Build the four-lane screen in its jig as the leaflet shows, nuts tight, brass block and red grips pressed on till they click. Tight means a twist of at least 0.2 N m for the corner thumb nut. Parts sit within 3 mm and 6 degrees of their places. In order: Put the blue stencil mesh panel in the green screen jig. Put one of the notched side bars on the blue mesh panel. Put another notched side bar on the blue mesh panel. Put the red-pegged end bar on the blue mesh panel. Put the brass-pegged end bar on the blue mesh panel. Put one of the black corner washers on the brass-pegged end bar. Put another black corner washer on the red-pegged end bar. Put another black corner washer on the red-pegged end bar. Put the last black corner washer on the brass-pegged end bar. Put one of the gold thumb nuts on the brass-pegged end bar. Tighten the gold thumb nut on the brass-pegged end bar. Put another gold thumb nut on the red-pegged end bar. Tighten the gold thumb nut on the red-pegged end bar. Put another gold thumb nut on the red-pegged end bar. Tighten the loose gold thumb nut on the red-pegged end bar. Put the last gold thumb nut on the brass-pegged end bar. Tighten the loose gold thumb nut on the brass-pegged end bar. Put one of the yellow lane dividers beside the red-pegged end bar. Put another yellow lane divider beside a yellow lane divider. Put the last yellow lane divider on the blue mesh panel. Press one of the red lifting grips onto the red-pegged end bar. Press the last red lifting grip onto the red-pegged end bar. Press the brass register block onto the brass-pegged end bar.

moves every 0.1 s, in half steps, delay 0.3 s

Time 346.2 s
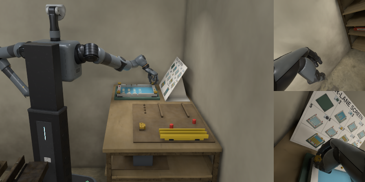C519 R536669805500600501595500468016t515531623i525566625m506562623r487542556e469613732 L322708760501600501476501403030t517476624i526430625m506430625r487459566e252597733

Rt504518494i499491497m500494498
R503498500t501503500i500498500m500499500r500499500
Rt500499500i500501500m500501500r500499500
Rt500499500i500502500m500501500
Rt500499500i500502500m500502500
Rt500499500i500503500m500503500
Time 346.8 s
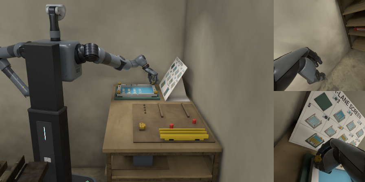C519 R536669805500600501594500467017t515530623i525566625m506563624r486543556e468611733 L322708760501600501476501403030t517476624i526430625m506430625r487459566e252597733

Rt501495499i500504500m500505500r500499503
Rt502495499i500502500r500499505
R497502500498490501500m500503501r500500507
R497502500498464501500t501499501r500499506
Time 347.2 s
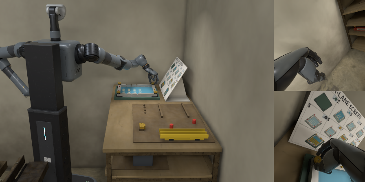C519 R537669805500600501594500467024t515527624i525569625m506565624r487542556e468611734 L322708760500600501476501403030t517476624i526430625m506430625r487459566e252597733

R500500497500444500500t500501501r500499505
R503500495500430500500m500501500
R502500496500418500500t500501500r500500502
R499500498501412502500
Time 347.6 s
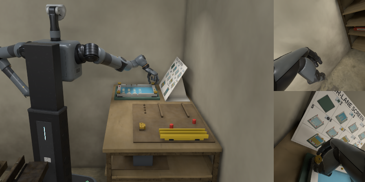C519 R536669805500600500598500478031t516522623i526570625m506569625r487541563e471614729 L322708760501600501476501403030t517476624i526430625m506430625r487459566e252597733

R499498498501412502500
R500498500501412502500
R502500499501410502500
R502500499501412502500
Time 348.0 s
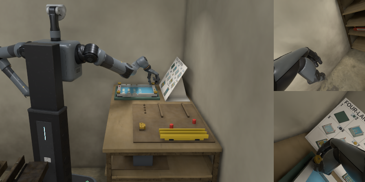C519 R537669804500600500593500536030t516524624i526570625m506570625r487540566e482620710 L322707760500600501476501403030t517476624i526430625m506430625r487459566e252597733

R502498499501414502500
R503498500501416502500
R503498500501418502500
R500498503501432502500
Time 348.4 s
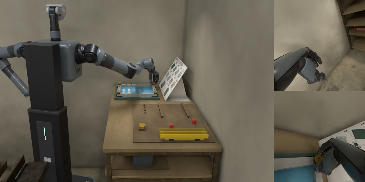C519 R537669804500600499551501586030t516524624i526570625m506570625r487540567e487617702 L322707760500600501476501403030t517476624i526430625m506430625r487459566e252597733

R498496501501464502500
R497498500
R500498497500498500500
hold
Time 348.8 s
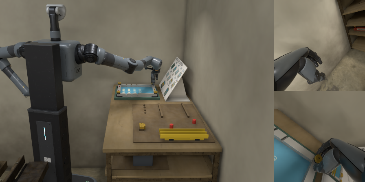C519 R537669804500600500496500600030t516524624i526570625m506570625r487540567e487610711 L322708760500600501476501403030t517476624i526430625m506430625r487459566e252597733

hold
hold
Rt500505500i499494500m500495500
R501498502t500506500
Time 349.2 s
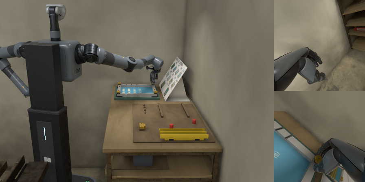C519 R537668804500600500490500600030t516524624i526570625m506570625r487540567e486609713 L322707760500600501476501403030t517476624i526430625m506430625r487459566e252597733

Ri499494500m500495500
R500500500t500505500i500499500m500494500
Rt501505499i500495499m500497499
R502502499500504500500t502516495i499490497m500493497r500500498
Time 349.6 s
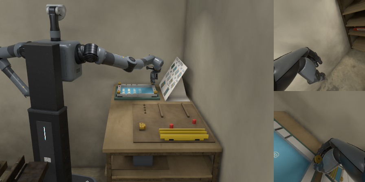C519 R537668804499600500490500600023t516527624i525567625m506567625r487540567e486609713 L322708760500600501476501403030t517476624i526430625m506430625r487459566e252597733

R502502499500522500500t503522492i499487496m500490495r500500497
R500502497500544500500
R499502498500566500500t502522492i499486496m500490496r500500497e505542445
R500500500500580500500t503525491i499485495m500489495r500500497
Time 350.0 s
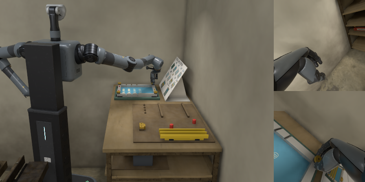C519 R537669805499600500491500600019t517529624i525565625m506565625r487540566e486609713 L322708760500600501476501403030t517476624i526430625m506430625r487459566e252597733

R500500500502586499500t504527489i499483494m500487494r500500497
R498500501502588499500r500500497
R500500503500588500500m500488495r500500497
R501500502500582500500
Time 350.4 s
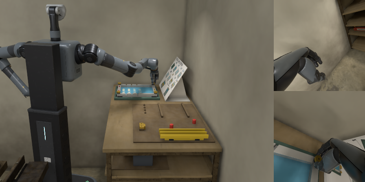C519 R537669805499600500543500590017t516531623i525565625m506564624r487540562e487618702 L322708760500600501476501403030t517476624i526430625m506430625r487459566e252597733

R501500502499550498500r500501498
R500498500499518498500
R502498499
Rt505524491i499486496m500489496r500501499
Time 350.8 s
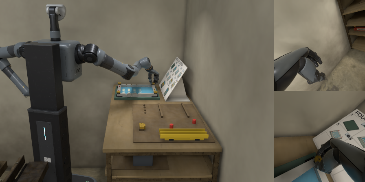C519 R537669805499600501585500553017t516531623i525564625m506564624r487540559e483621707 L322708760500600501476501403030t517476624i526430625m506430625r487459566e252597733

R502498499500502500500t504522492i499487496m500491496
R502500499500520500500t504525490i499486495m500490495r500501499
R503500500500542500500t505527489i499484494m500488495r500501499
R503500500500562500500t504525491i499485495m500490496
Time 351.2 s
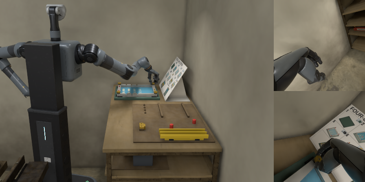C519 R537669805500600500589500546017t516531623i525564625m506564624r487541557e482622708 L322708760500600501476501403030t517476624i526430625m506430625r487459566e252597733

R501500502500574500500t504521493i499488497m500492497
R501500502499572498500t505524491i499487496m500491496
R501502502497562500500t505522493i499489497m500492497
R500502500500552500500t505525491i499487496m500491496e455444579
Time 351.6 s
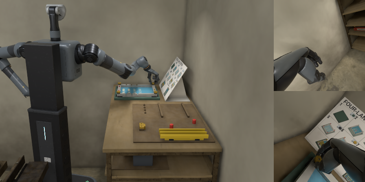C519 R537669805500600501598500519017t516530623i525564624m506563624r486543556e478621715 L322708760500600501476501403030t517476624i526430625m506430625r487459566e252597733

R502500499500532500500t505522492i499489496m500492497
Rt504520493m500493497
hold
Rt505523492i499488496m500491496
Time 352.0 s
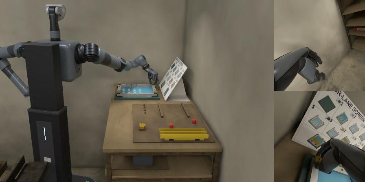C519 R536669805500600500596500471017t516530623i525564625m506564624r486543556e468612733 L322708760500600501476501403030t517476624i526430625m506430625r487459566e252597733

Rt506527490i499486496m500490496
Rt504520494i499490497m500493497
R502498499t501506498i500497499m500498499
Rt500499500i500501500m500501500
